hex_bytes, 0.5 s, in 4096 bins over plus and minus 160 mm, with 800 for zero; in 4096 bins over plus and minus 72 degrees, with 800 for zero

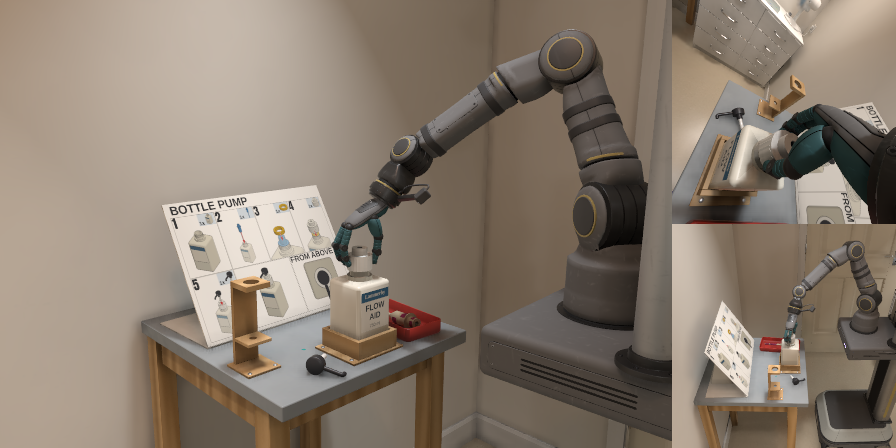R 44 285 1081, 1 100 0, -96 1 -27, 39, tips 13 14 104, 18 65 105, 3 66 105. Base. Camera 1263, 0 20 98, 100 0 0

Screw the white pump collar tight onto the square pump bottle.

7FB814802804801B3BB428008008008007FE80C800800800800800800
